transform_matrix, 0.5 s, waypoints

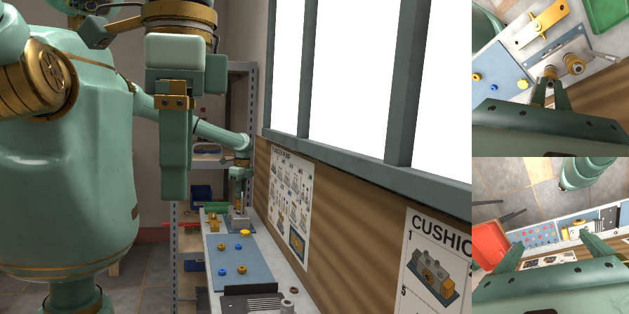R 276 -401 414, 0 0 -100, 0 100 0, 110. L 456 507 126, 0 0 -100, 67 74 0, 16. Base. Camera 299 -715 480, 11 98 -16, 99 -10 3
right matrix: -1.000 0.000 0.000 0.276 0.000 1.000 0.000 -0.401 0.000 0.000 -1.000 0.414; gripper: 0.110
left matrix: -0.739 0.674 -0.005 0.456 0.674 0.739 0.000 0.507 0.003 -0.003 -1.000 0.126; gripper: 0.016
base: 0.000 0.000 0.000

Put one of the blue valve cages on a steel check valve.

right matrix: -1.000 0.000 -0.001 0.277 0.000 1.000 0.000 -0.401 0.001 0.000 -1.000 0.414
left matrix: -0.739 0.673 -0.003 0.456 0.673 0.739 -0.001 0.507 0.002 -0.003 -1.000 0.125; gripper: 0.035
